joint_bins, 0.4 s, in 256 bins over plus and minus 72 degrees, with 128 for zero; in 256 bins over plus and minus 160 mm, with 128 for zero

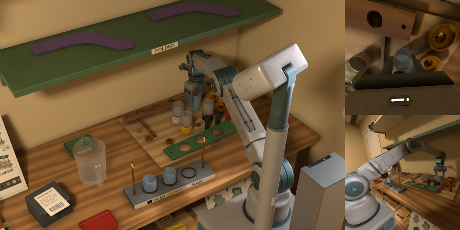R joints 9 61 -9 52 9 68 -34, 730 -155 43, 0 0 -100, 29 -96 0, 47. Torso joints 518. Base. Camera -764 872 1328, 68 -41 -60, -53 -85 -1

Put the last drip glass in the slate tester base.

134 118 128 133 126 133 120 98 128 128 128 128
